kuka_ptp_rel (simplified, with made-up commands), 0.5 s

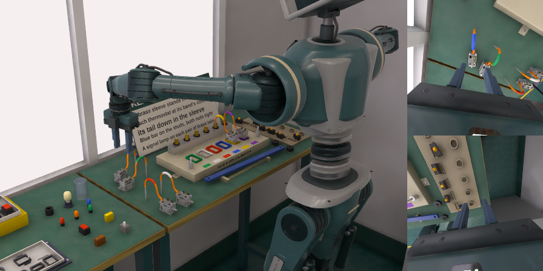R joints 74 83 -87 113 -97 80 -149, 370 -402 127, 0 -1 -100, 0 -100 1, 31. L joints 95 44 -114 73 -80 72 127, 548 323 119, 0 0 -100, -98 -18 0, 42. Torso joints 496. Base. Camera -692 1211 849, 64 -65 -42, -71 -70 0

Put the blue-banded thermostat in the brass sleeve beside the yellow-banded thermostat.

L: PTP_REL {A1 -0.62, A2 -0.35, A3 -2.28, A4 -2.63, A5 1.85, A6 -2.27, A7 4.89}
